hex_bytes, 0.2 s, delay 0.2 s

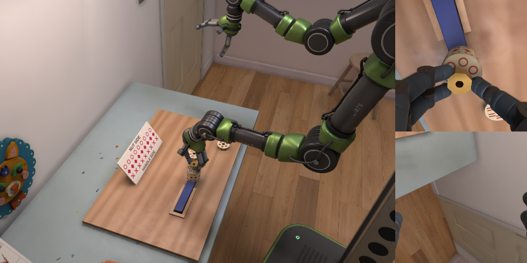R 80 717 1341, -57 76 32, -66 -65 37, 126, tips 0 -75 146, 12 74 147, -12 74 147. L 17 973 878, 2 100 -3, -75 3 66, 18, tips 0 18 144, 12 -17 146, -12 -17 146. Base. Camera 1083, 2 68 73, 100 -3 0

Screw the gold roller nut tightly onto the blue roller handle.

8008008008008008000008008008008008008008008008008037F37FF7F681DB6AFAA800800800800800800800800800800800800
